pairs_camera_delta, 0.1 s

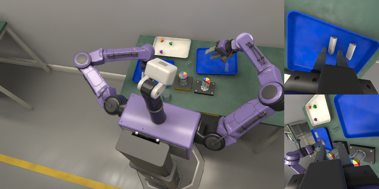R 370 -218 1263, -52 12 84, 77 50 40, 34. L 59 -134 1430, 17 44 88, -98 -3 20, 30. Base. Camera 1257, -17 -44 -88

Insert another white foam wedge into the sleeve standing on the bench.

R: position x=+0 y=+0 z=+0 | L: position x=+2 y=+3 z=+7 rotation rx=-0.1 ry=-0.2 rz=-0.4 | base forward=+0 left=+0 turn_left=+0.0
